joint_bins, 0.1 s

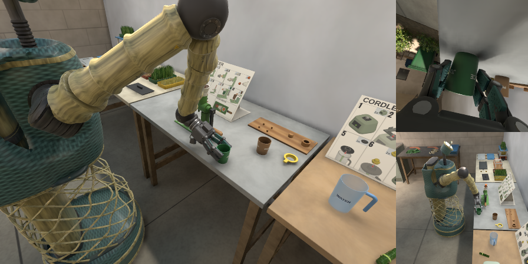R joints 134 31 15 134 -117 -91 -16, 578 -439 47, 28 -84 -46, 95 31 1, 55. Torso joints 506. Base. Camera 116 -908 586, 48 67 -56, 83 -56 3

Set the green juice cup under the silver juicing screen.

130 127 128 129 128 127 128 109 128 128 128 128
